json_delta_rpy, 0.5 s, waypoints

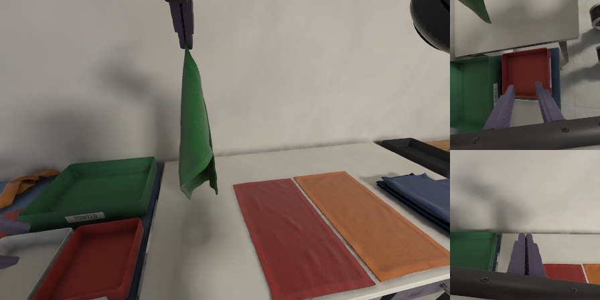R 607 -80 1333, 79 -12 -60, -21 -97 -8, 3. L 441 258 1031, 36 -30 -88, -93 -1 -37, 42. Base. Head -17 29. Camera 157 -27 1312, 84 -26 -48, -29 -96 0

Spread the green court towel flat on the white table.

{"right": {"position": {"x": 21.5, "y": 44.3, "z": -0.1}, "rotation": {"roll": 0.0, "pitch": -0.2, "yaw": 4.4}, "grip": 0.00}, "left": {"position": {"x": -3.5, "y": 6.4, "z": -0.3}, "rotation": {"roll": -0.1, "pitch": -0.2, "yaw": 0.9}}, "base": {"forward": -16.0, "left": 0.2, "turn_left": -3.4}, "head": {"pan": 0.1, "tilt": 0.1}}
